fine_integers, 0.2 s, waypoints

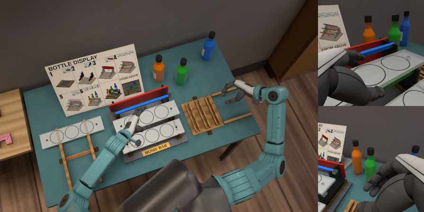R 424 -429 270, 1 64 -77, 100 -1 0, 21, tips 15 29 125, 21 64 125, 5 64 125. L 477 -77 131, -9 -65 -75, -96 26 -12, 71, tips 22 -40 124, 24 -129 111, 2 -123 121. Base. Camera 32 51 1493, 35 -15 -93, -37 -93 1
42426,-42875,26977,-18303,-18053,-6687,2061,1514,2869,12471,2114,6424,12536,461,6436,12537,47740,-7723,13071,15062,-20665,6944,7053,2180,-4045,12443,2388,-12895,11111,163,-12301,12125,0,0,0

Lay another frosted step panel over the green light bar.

42404,-42873,26987,-18302,-18055,-6691,2013,1532,2869,12476,2162,6434,12478,466,6361,12462,48229,-7599,12978,14961,-20719,7083,5586,2159,-5264,11944,2389,-12899,11108,344,-11057,12525,0,-3,0
